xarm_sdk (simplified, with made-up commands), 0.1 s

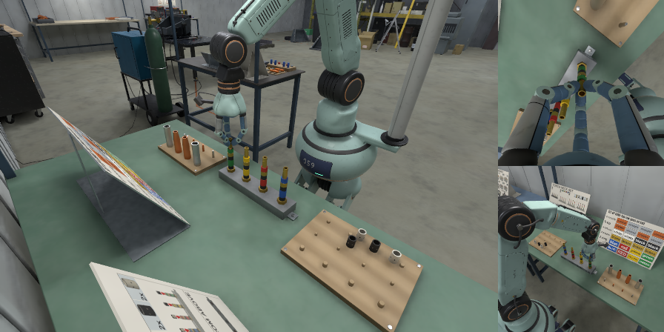R 404 -102 141, 1 0 -100, -100 -5 -1, 7, tips 0 -10 147, 11 6 146, -10 5 146. Base. Camera 833 404 496, -59 -58 -56, -71 70 2
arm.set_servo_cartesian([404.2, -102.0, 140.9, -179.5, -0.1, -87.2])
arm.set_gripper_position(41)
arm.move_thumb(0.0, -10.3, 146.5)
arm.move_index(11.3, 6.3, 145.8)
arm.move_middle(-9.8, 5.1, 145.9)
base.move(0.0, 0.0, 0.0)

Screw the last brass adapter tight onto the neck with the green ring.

arm.set_servo_cartesian([403.4, -103.1, 139.9, -179.5, -0.1, -91.7])
arm.set_gripper_position(0)
arm.move_thumb(0.0, -11.3, 146.5)
arm.move_index(12.3, 6.3, 145.8)
arm.move_middle(-10.8, 6.1, 145.9)
base.move(-0.1, -0.1, 0.0)
